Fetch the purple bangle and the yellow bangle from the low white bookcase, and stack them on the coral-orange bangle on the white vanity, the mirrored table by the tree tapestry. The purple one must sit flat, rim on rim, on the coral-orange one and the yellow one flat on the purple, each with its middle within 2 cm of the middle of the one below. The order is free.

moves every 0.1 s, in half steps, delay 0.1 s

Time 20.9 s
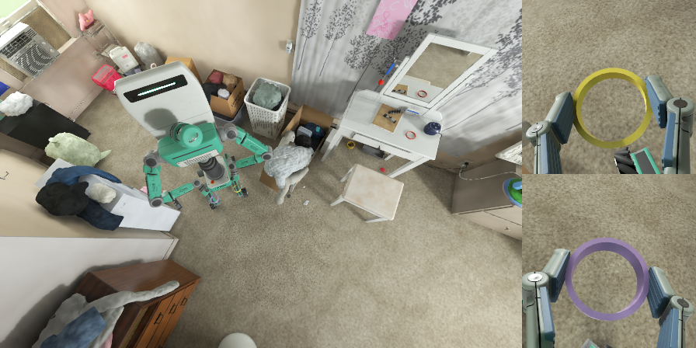C570 R371911331564556448437500422071e273851311 L421911358513556418401499484067e492849418

B560501536
B564501539
B566501540
B569502542
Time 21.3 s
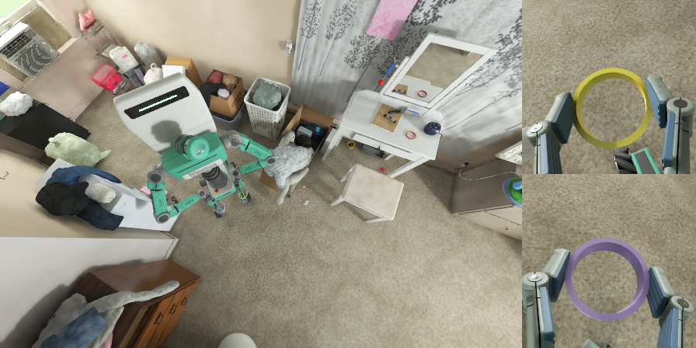C570 R390911310570556455446500416071e295851279 L437911342521556420404499474067e501849409

B571502543
B574502545
B575502545
B576502546
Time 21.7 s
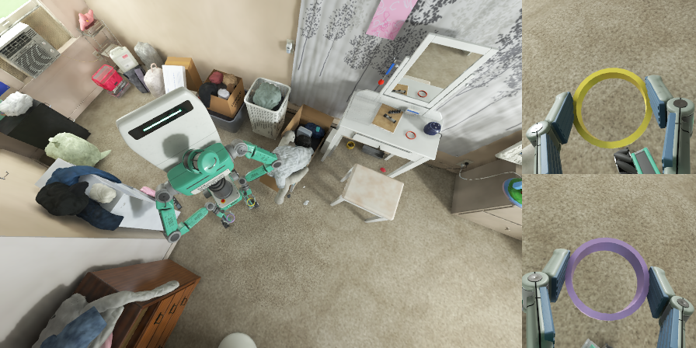C570 R419911285575556465458500409071e326851244 L461911323533556424408499460067e512849400

B577502547
B577502547
B577502547
B577502547
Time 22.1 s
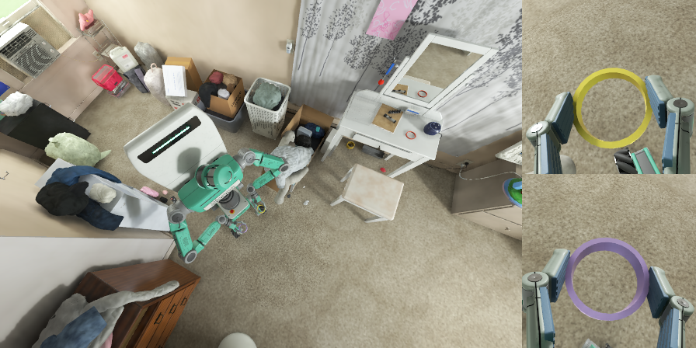C570 R445911268579556475469500405071e362851212 L482911311542556428414499449067e526849393

B577502546
B575501545
B574501545
B572502544
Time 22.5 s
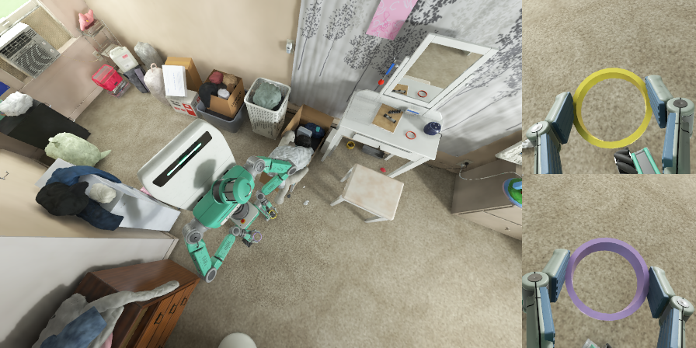C570 R477911252582556486483500402071e402851186 L508911299551556434421499438067e540849387

B570502543
B568502541
B565501539
B561501537
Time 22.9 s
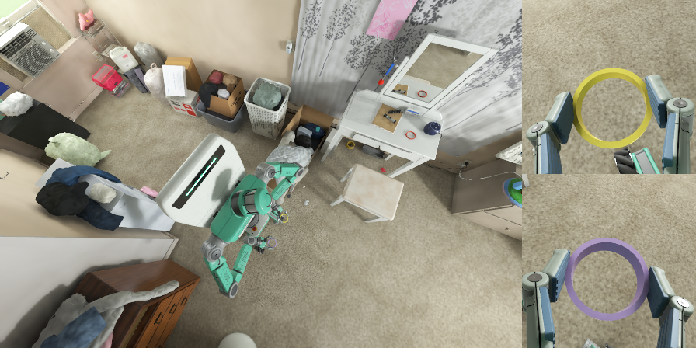C570 R508911241583556496495500400071e441851167 L532911292559556441430499429067e554849383

B557501535
B554501533
B550500530
B546500527
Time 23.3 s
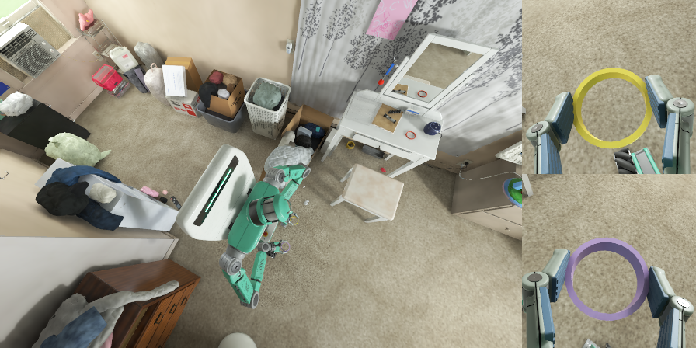C570 R534911236583556504505500400071e474851155 L553911289564556447437499422067e565849381

B541500525
B537500523
B531500519
B526500516
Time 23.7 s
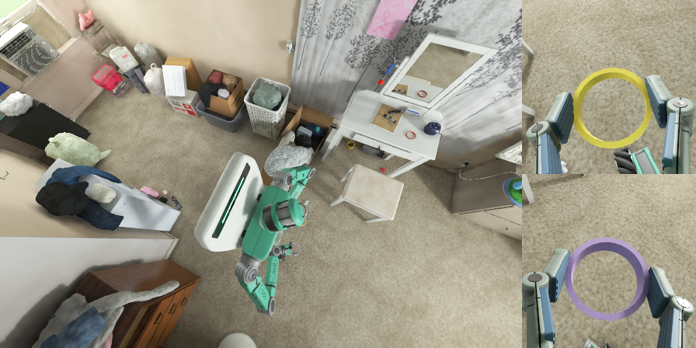C570 R552911233582556510512500401071e497851149 L568911288568556452443499418067e572849381

B521500513
B517500510
B511500506
B505500503
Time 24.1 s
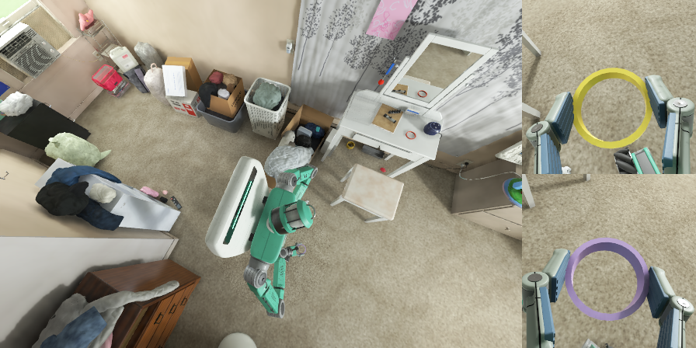C570 R562911233582556513516500401071e507851147 L575911288569556454446499416067e576849381

hold
hold
hold
hold
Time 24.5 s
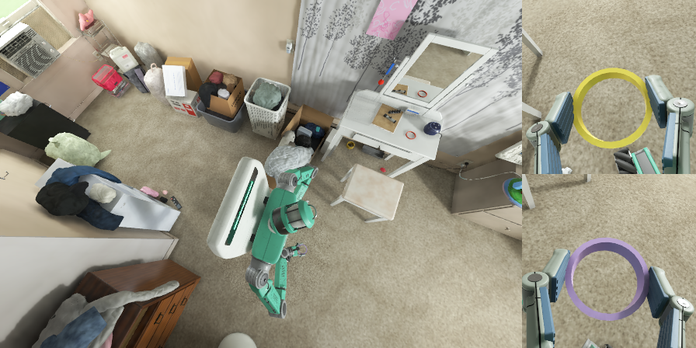C570 R562911233582556513516500401071e508851147 L576911288570556455446499416067e576849381

R500492500 L500492500
R500482500e500484500 L500482500e500484500
R499468499e500468500 L500468500e500468500
R497454500e500456500 L497454500e500456500
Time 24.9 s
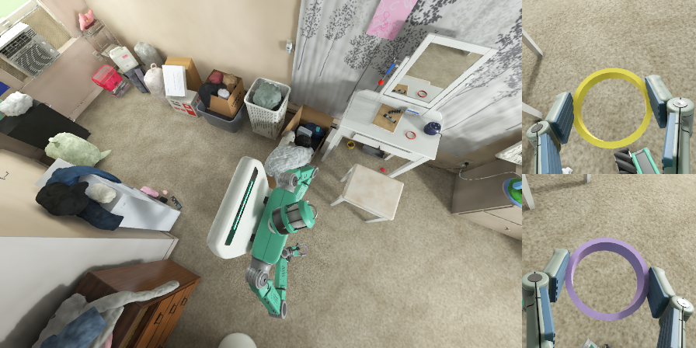C570 R562907233582556513516500401071e508848147 L576907288570556455446499416067e576845381

R497444500e501454499 L497444500e503454500
R500444500e503454497 L500444500e503454503
R500452500e501456499 L500452500e501456501
R500458500e500458500 L499456499e500458500
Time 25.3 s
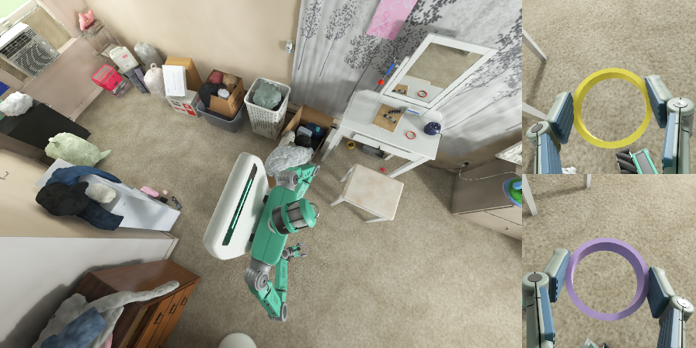C570 R562897233582556513516500401071e508839146 L576897288570556455446499416067e576836381

R499456501e500458500 L497456500e501458499
R497456500e500458500 L499458501e500458500
R499454499e500456500 L500456500e500456500
R499454499e500456500 L500452500e500456500
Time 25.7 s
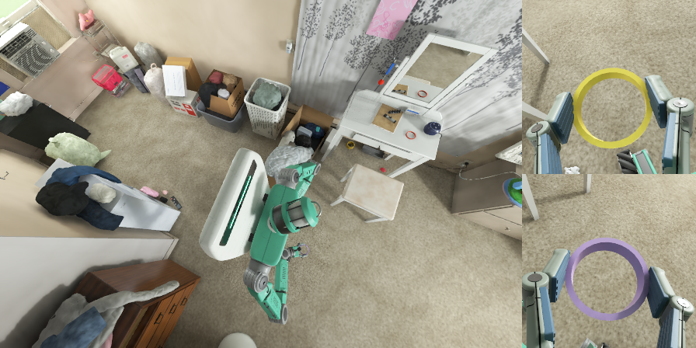C570 R562888233582556513516500401071e508830146 L576888288570556455446499416067e576827381

R500456500e501458501 L499454499e501456499
R499458501e501458501 L497458500e500458500
R499462501e500458503 L497462500e499460499
R497472500e499466504 L500472500e497466497
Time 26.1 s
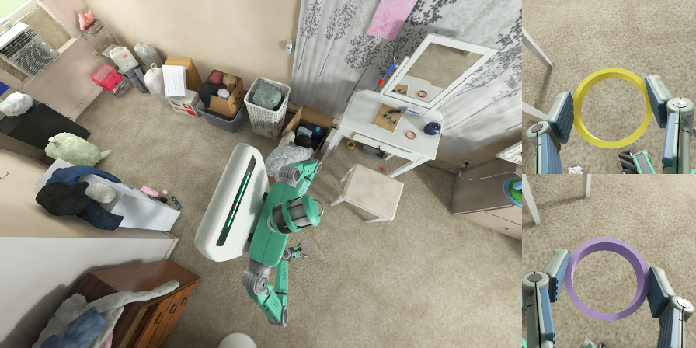C570 R562879233582556513516500401071e508821147 L576879288570556455446499416067e576818381

hold
hold
hold
hold
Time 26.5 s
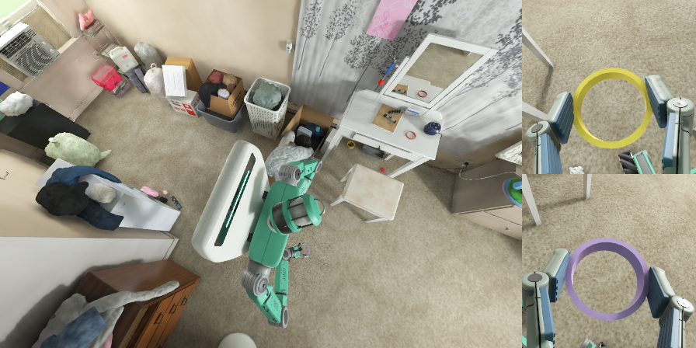C570 R562878233582556513516500401071e508819147 L576878288570556455446499416067e576816381

hold
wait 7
B503499501
B508498503
R501498499 B513496505
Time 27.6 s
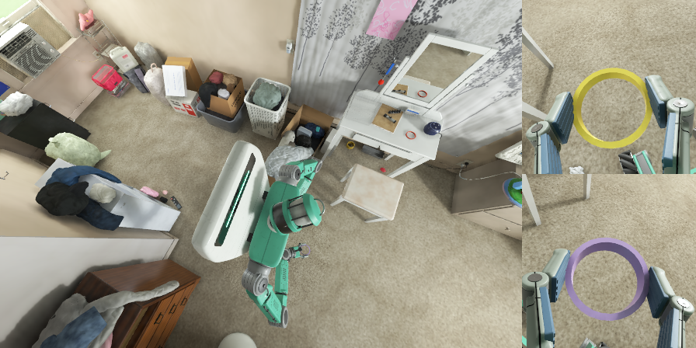C570 R563878233582556513516500401071e509819146 L576878288570555455446499416067e577816380

L499498499 B518495507
B523493509
B528492510
R499498499 B532491512
